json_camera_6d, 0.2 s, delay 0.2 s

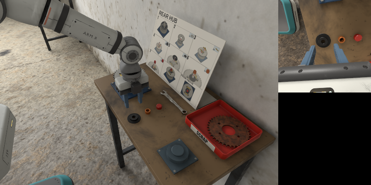R -22 37 762, 3 76 65, 90 -31 32, 46. Base. Camera 605, -4 -76 -65
{"arm": {"position": [-0.022, 0.037, 0.762], "rotation": [-0.440, -0.573, 0.691, 0.897, -0.308, 0.315], "gripper": 0.046}, "base": [0.000, 0.000, 0.000]}

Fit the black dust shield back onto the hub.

{"arm": {"position": [-0.021, 0.073, 0.779], "rotation": [-0.486, -0.551, 0.678, 0.873, -0.339, 0.350], "gripper": 0.046}, "base": [0.000, 0.000, 0.000]}
